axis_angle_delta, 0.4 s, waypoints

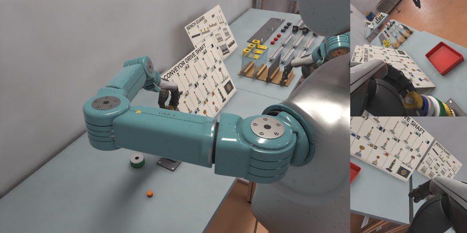R 404 -338 213, 0 0 -100, 100 0 0, 96, tips 15 -12 123, 21 106 124, 4 106 125. L 530 162 243, 0 2 -100, -38 92 2, 25, tips 15 -26 124, 23 -67 125, 6 -66 124. Base. Camera -194 554 844, 69 -39 -61, -54 -84 -6

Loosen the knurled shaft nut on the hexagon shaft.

right position: 0.0 0.0 0.0
left position: 0.0 0.0 0.0; rotation: -0.01 -0.01 1.00 36.3; gripper: 1.0; thumb: 0.2 -2.3 -0.8; index: -0.1 1.2 -0.3; middle: 0.0 1.0 -0.4
base: 0.0 0.0 0.0
